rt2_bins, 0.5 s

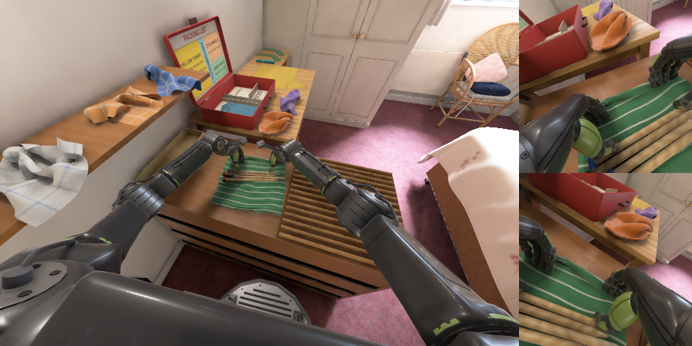R 641 76 713, -6 25 -97, 100 6 -5, 44, tips 15 18 124, 21 77 125, 4 77 125, -13 77 122, -27 79 109. L 619 218 712, -10 -27 -96, -99 -7 12, 39, tips 15 -20 124, 21 -75 125, 4 -75 125, -12 -77 121, -28 -77 109. Base. Head 12 50. Camera 99 18 1308, 63 13 -77, 21 -98 0

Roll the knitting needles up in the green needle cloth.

0 125 128 128 128 128 128 127 128 128 128 128 128 128 128 128 128 128 128 128 128 128 128 126 128 128 128 127 128 139 128 128 129 128 128 128 128 128 128 127 129 129 128 128 128 128 128 128 128 128
